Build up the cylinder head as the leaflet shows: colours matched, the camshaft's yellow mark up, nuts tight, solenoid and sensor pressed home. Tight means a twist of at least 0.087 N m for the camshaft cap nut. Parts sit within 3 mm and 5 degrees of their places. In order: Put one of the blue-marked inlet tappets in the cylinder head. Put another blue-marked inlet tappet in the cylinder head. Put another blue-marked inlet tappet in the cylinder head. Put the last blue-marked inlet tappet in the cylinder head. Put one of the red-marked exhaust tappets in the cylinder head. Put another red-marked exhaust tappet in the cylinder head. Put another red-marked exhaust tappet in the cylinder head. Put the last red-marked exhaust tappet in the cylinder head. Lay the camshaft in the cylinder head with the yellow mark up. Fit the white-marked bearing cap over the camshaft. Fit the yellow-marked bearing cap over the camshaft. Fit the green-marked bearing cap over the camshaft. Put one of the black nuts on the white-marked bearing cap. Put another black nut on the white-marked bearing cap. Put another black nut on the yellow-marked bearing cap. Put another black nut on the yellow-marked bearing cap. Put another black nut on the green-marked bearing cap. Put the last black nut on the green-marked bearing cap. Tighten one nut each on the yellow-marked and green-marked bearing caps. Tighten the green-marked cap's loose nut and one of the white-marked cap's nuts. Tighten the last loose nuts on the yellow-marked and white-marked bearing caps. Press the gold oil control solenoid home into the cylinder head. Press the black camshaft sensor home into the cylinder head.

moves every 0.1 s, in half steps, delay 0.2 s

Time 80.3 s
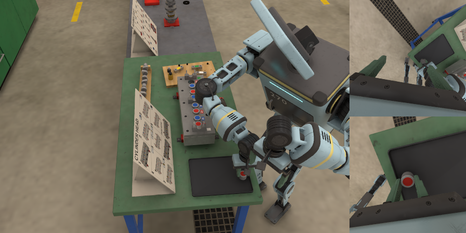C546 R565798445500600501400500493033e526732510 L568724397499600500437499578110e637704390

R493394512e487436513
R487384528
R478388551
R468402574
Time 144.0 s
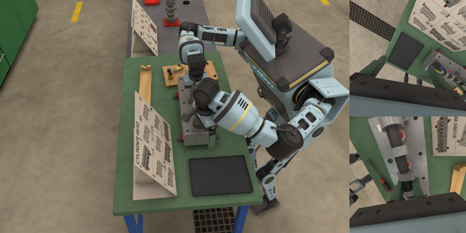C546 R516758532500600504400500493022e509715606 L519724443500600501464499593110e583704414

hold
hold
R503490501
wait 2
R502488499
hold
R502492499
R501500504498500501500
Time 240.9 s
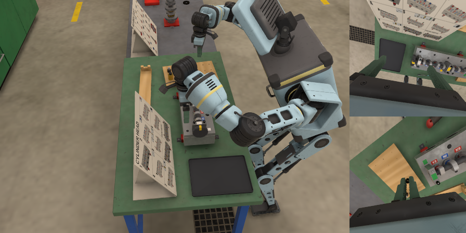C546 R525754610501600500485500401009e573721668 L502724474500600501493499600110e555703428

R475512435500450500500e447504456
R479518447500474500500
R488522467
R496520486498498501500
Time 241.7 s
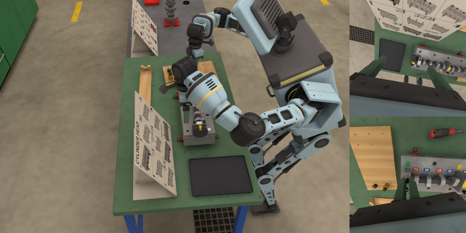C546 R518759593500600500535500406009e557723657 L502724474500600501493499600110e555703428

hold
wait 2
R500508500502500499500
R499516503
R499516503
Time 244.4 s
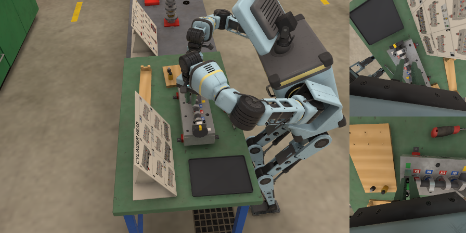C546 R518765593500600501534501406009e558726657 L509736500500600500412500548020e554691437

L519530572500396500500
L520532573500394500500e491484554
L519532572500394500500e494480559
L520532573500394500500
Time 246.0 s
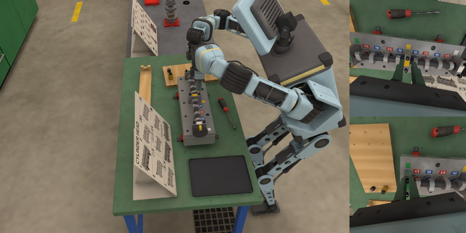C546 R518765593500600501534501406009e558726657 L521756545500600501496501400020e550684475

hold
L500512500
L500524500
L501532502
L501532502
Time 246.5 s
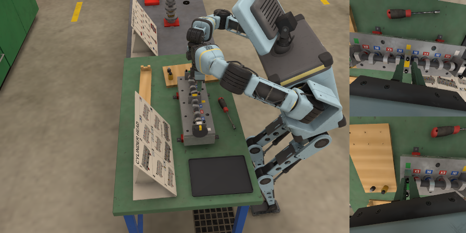C546 R518765593500600501534501406009e558726657 L521758545500600501496501400020e549685475

L500528500
L500522500
L499514503
L501510502
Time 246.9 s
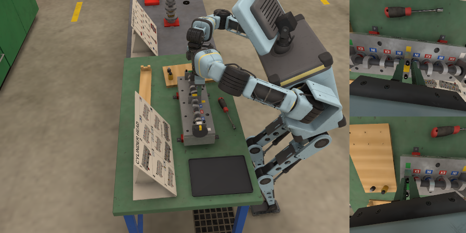C546 R518765593500600501534501406009e558726657 L521764545500600501496501400020e548688475

hold
L500502500
hold
hold
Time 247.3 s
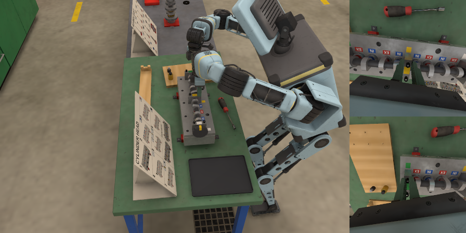C546 R518765593500600501534501406009e558726657 L521766545500600501496501400020e548689475

L500500500500500500480
hold
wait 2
R501502502500508500500 L501500502500506500500
R501502502500548500500 L501500502500534500500
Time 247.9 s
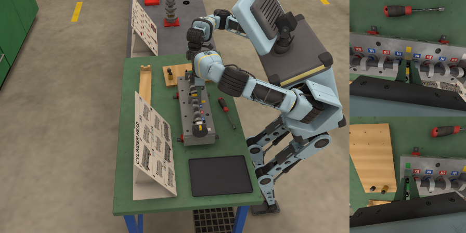C546 R518765593500600501534501406009e558726657 L521766545500600501496501400009e548689475

R501502502500592500500 L501500502500566500500
R501502502500614500500e501496502 L501500502500582500500
R501502502500620500500 L501500502501586502500
R501502502500618500500 L499500503501586502500
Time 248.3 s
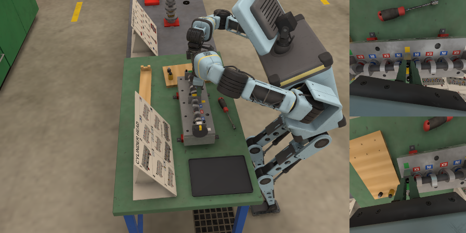C546 R518765593500600501501501400009e558726657 L521766545500600500472500404009e547690475

R501502502500618500500 L499500503500586500500e495514496
R501502502500620500500e501496502 L499500503500586500500
R501502502500620500500 L501500502500586500500
R501502502500618500500 L501500502500586500500
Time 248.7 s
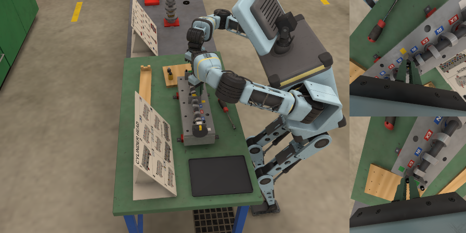C546 R518765593500600501424500435009e558726657 L521766545500600500421500439009e545694473

R501502502500618500500 L501500502500586500500
R501502502500618500500e501494502 L501500502500586500500
R501502502502620496500 L499500503501590502500
R501502502502618499500 L501500502500586500500e498508497
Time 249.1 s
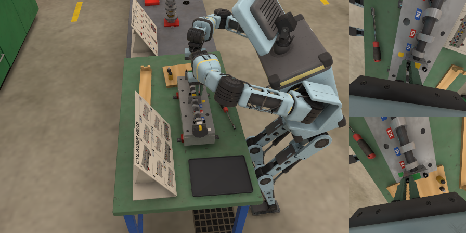C546 R518765594499600500400499505009e558726658 L521766545501600500401501488009e544698472

R501502502502618499500 L501500502500586500500
R501502502500616500500 L501500502500584500500
R501502502500618500500 L501500502500586500500
R501502502500618500500 L501500502500586500500
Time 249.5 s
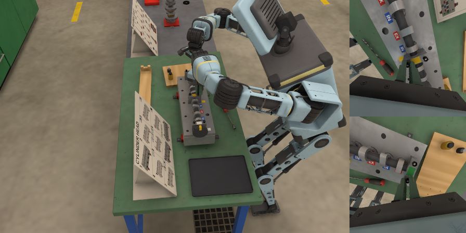C546 R518765593500600501449499586009e558724657 L521766545500600500418500557009e543701471

R501502502500618500500e500496500 L501500502500586500500
R501502502500618500500 L501500502500586500500
R501502502500620500500 L501498502500586500500
R501502502500618500500 L501498502500584500500
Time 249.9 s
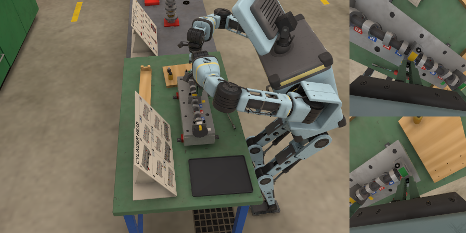C546 R518765593500600501533499594009e558724657 L521766545500600500468499595009e542704470

R501502502500618500500e500496500 L501498502500584500500e500504500
R501502502500620500500 L501498502500586500500
R501502502500610500500 L501498502500580500500
R501502502500568500500 L501498502500550500500
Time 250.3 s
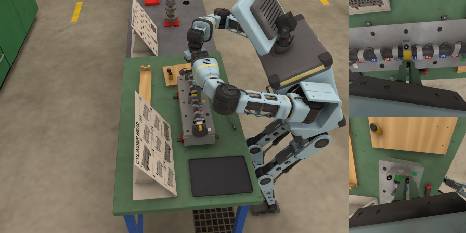C546 R518765593500600501589500545009e558724657 L521766545500600501522499598009e542706470

R501502502500526500500
L500498500500504500500
hold
hold
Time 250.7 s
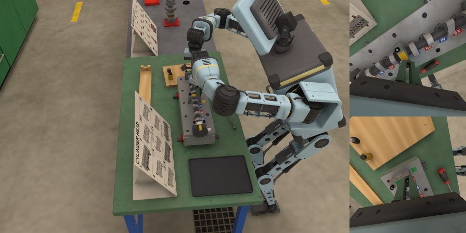C546 R518765593500600501599500483009e558724657 L521766545500600501563500577009e542708470

hold
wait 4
R501502502500500500510 L500496500500500500510
R501502502500500500509 L500496500500500500509
hold
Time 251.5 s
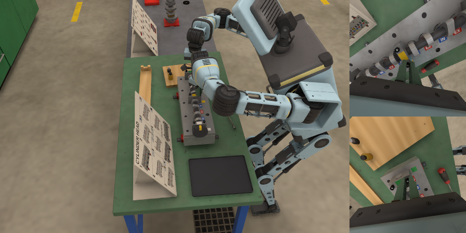C546 R518765593500600501598500482009e558724657 L521766545500600501564499577010e542708470

R500498500500498500500
R500498500500472500500 L500502500500474500500
R500500500500426500500e500496500 L500502500500426500500
R500500500500394500500 L501500502500394500500
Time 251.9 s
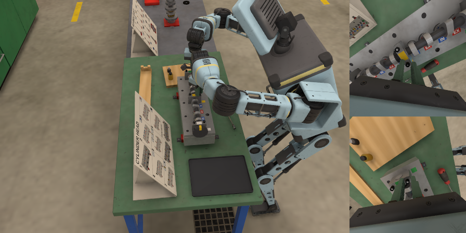C546 R518765594500600501598500482018e558724657 L521766545500600501564499577018e542707470

R500498500500384500500 L501500502500384500500e503482505
R500500500500382500500 L500500500500382500500
R500500500500384500500 L500500500500384500500
R500500500500382500500 L500500500502382499500e504482502
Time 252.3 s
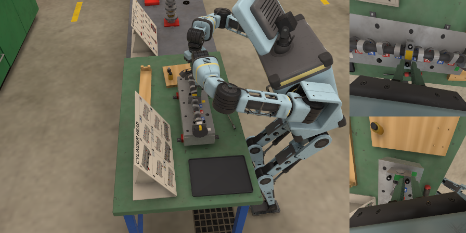C546 R518765593500600501588499548018e558724657 L521766545500600500501500600018e542705470

R500500500500382500500 L500500500502382499500
R500502500500382500500 L500500500500382500500
R500502500500380500500 L502502499500380500500
R500500500500382500500e501496502 L500500500500382500500e509476506
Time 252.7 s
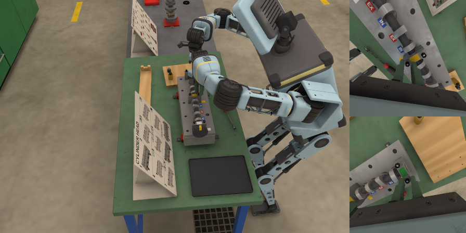C546 R518765593500600501509499600018e558724657 L521766545500600501418500557018e543701471

R500500500500382500500 L500498500500382500500
R501498502500382500500 L500498500500382500500
R500498500500382500500 L500500500500382500500
R500500500500382500500 L500500500500384500500e509476506
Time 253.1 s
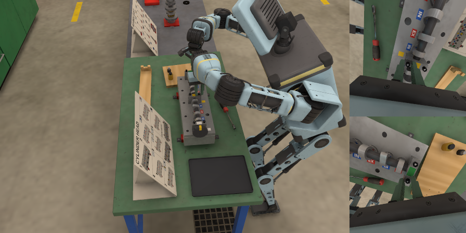C546 R518765594500600501429500571018e558725657 L521766545500600500404500474018e544697472

R500502500499382498500 L500500500500382500500
R498500501499384498500 L500500500500382500500e512470511
R500500500500382500500 L500500500500382500500
R500500500500380500500e501496502 L500498500500382500500
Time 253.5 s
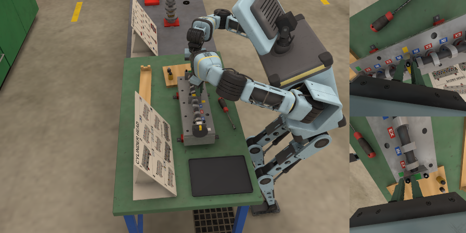C546 R518765594501600501400501492018e558725657 L521766545500600500458500409018e546692474

R500500500500382500500 L500500500500384500500
R498500501500384500500 L500500500500382500500
R500500500500382500500 L500500500500382500500e520466523
R500500500500382500500 L503500501500382500500
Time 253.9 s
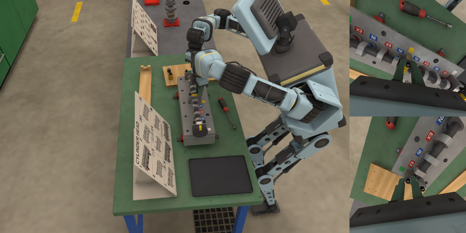C546 R518765594500600501434501425018e558725657 L521766545500600500532500405018e549686477

R500500500500382500500e500496500 L503498501500384500500
R500500500500408500500 L500498500500410500500
R500500500500456500500 L499500498500456500500
hold
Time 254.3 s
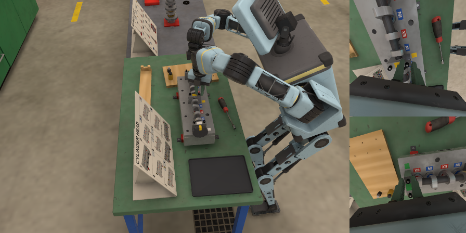C546 R518765594500600501524501403018e558726657 L521766545499600501596501472018e553679482

hold
hold
R500498500500500500482 L500500500500500500482
hold
R500500500
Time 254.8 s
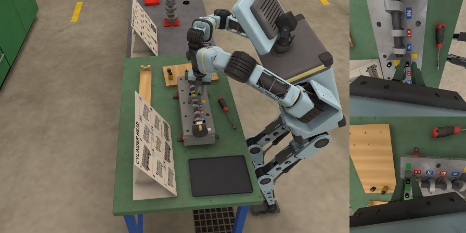C546 R518765594500600501534501406018e558725657 L521766545500600500599501483018e554678483

hold
R498500501500526500500 L503500501500526500500
R498500501500572500500 L501500502500572500500
R498500501500606500500 L501500502499606498500
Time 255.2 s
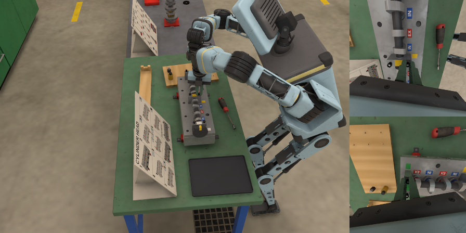C546 R518765593500600501535501406009e558725657 L521766545499600501599501484009e554678483

R498500501500618500500 L501500502500618500500
R498500501500622500500e500494500 L500500500500620500500
R499500503500620500500 L500500500500618500500
R499500503500620500500 L500500500500618500500
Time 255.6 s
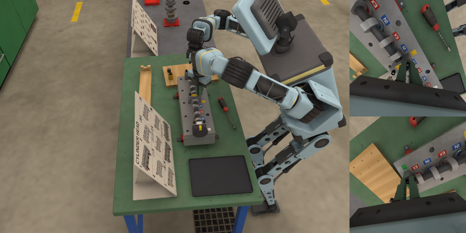C546 R518765593500600500470501405009e558726657 L521766545500600500567500426009e551683479

R499500503502620499500 L500500500500620500500
R499500503502620499500e500494500 L500500500500618500500
R501500504502620499500 L498500501500618500500
R501500504503620501500 L499500503500616500500
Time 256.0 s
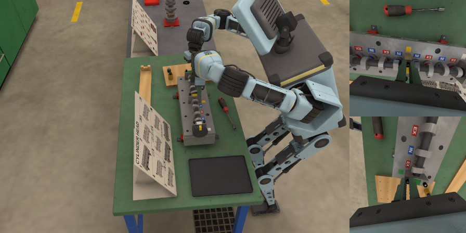C546 R518765593501600500408501462009e558726657 L521766545500600500486500401009e547690475

R501500504502620499500 L499500503500618500500e493522493
R502500503502618499500e501496502 L499500503500618500500
R502500503502620499500 L499500503500618500500
R502500503502620499500 L499500503500618500500
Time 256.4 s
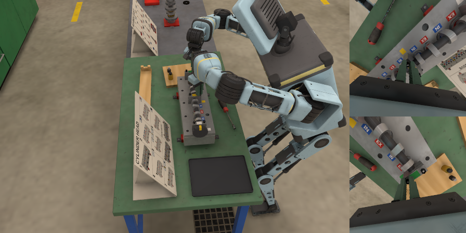C546 R518765593500600500412500547009e558725657 L521766545500600500415500447009e545695473

R502500503502620499500 L499500503500616500500
R502500503500620500500e501494502 L501500502500618500500
R504498502502618499500 L501500502500618500500
R504498502502618499500 L501500502500618500500
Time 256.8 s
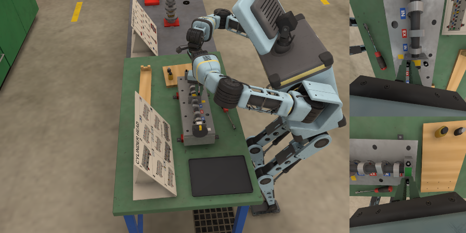C546 R518765593500600500479500598009e558725657 L521766545500600500405500531009e543700471

R503498501502620499500 L501500502500618500500e496512501
R503498501502620499500 L501500502500618500500
R503498501500620500500e501494502 L501500502500618500500
R503498501500618500500 L501500502500618500500
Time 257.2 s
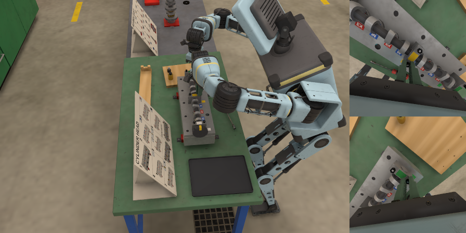C546 R518765593500600501562499579009e558725657 L521766545500600500463499593009e542704470

R503498501500618500500 L501500502500618500500
R503498501500592500500 L501500502500592500500
R500498500500546500500 L500500500500546500500
hold
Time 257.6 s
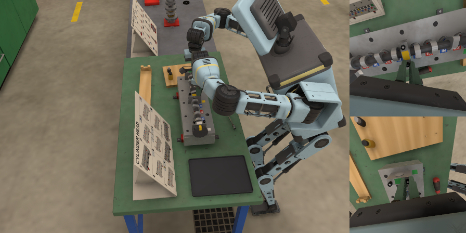C546 R518765594500600501600500503009e558724657 L521766545500600501547499588009e542708470

hold
hold
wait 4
R500496500500500500510 L500502500500500500510
R500496500500500500509 L500502500500500500509
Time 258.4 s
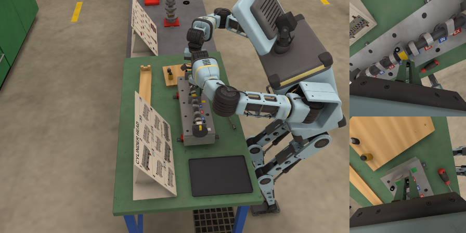C546 R518765594500600501599500483009e558724657 L521766545500600501564499577009e542708470

hold
hold
R500502500500474500500 L500500500500474500500
R500502500500428500500e500496500 L500500500500428500500e502484503
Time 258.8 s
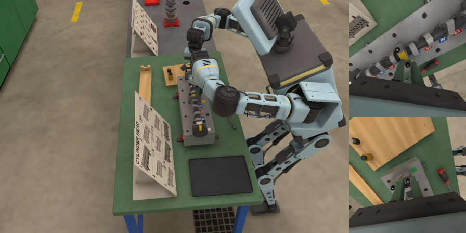C546 R518765594500600501599500483018e558724657 L521766545500600501564499577018e542708470

R500500500500394500500 L500498500500394500500
R500498500500384500500 L501498502500384500500
R500500500502382499500 L501500502500382500500
R500502500500382500500 L500500500500382500500
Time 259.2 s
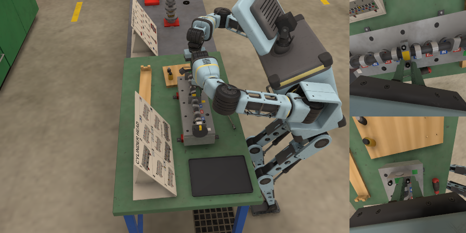C546 R518765594500600500596500528018e558724657 L521766545500600501524499597018e542706470

R500500500500382500500e501496502 L499500498502382499500e503480501
R501500502500384500500 L500500500502384499500
R500500500500382500500 L502498499500382500500
R500502500500382500500 L500500500500384500500
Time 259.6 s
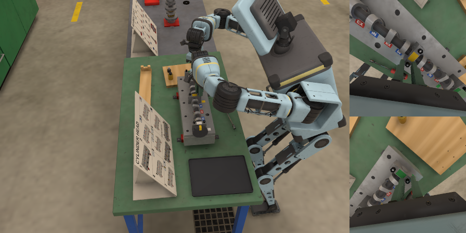C546 R518765593500600501550499586018e558724657 L521766545500600500450500587018e543703471

R500500500500382500500 L500500500500382500500e506478506
R500500500499382498500 L500500500500380500500
R500500500499382498500e500496500 L500500500500382500500
R500500500500382500500 L500500500500382500500
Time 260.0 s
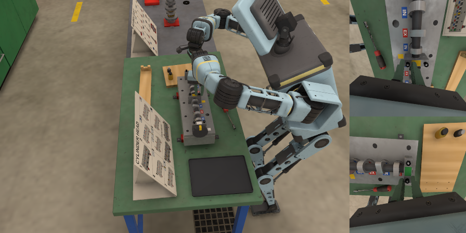C546 R518765594500600501456499590018e558725657 L521766545500600500400500506018e544699472

R500498500500382500500 L500500500500384500500e510472508
R500500500500382500500 L501498502500384500500
R500500500500382500500 L501498502500382500500
R501502502500384500500 L500500500500382500500
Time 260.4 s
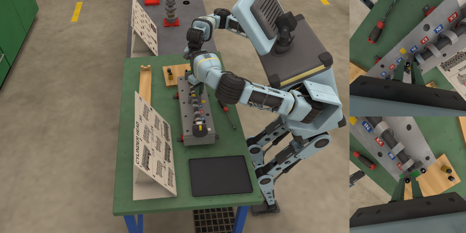C546 R518765593501600501403500524018e558725657 L521766545500600500431500428018e545694473

R500500500499382498500 L499500498500382500500e513470513
R500500500499382498500 L500500500500382500500
R500498500500382500500e501496502 L501500502500382500500
R500500500500382500500 L502500499500384500500
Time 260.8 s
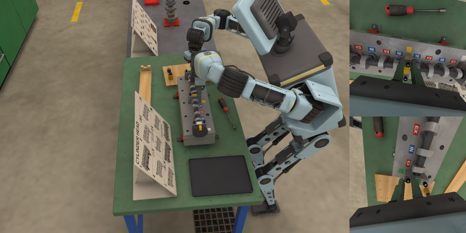C546 R518765594501600501419501441018e558726657 L521766545500600500511500401018e548689476

R500500500500382500500 L502498499500382500500
R500500500500382500500 L500500500500382500500
R498500501500406500500 L500500500500406500500e519474521
R500500500500454500500 L500500500500454500500
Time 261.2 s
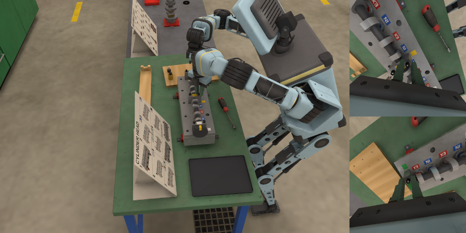C546 R518765594500600501493501400018e558726657 L521766545500600500583501444018e551682479

hold
hold
R500500500500500500500 L500500500
Re501492502
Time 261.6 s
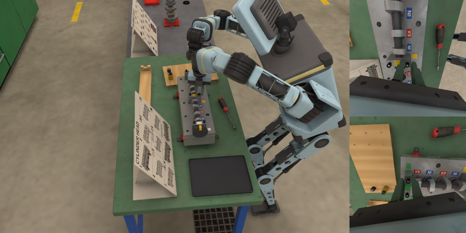C546 R518765594500600501534501406018e558726657 L521766545499600500599501484018e553679482

hold
hold
hold
hold
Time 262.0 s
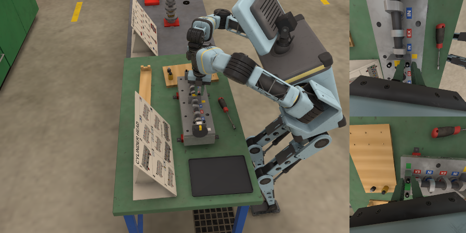C546 R518765594500600501534501406018e558725657 L521766545500600500599501483018e553679482

R500502500
hold
R500502500
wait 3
R500500500500500500482 L500500500500500500482
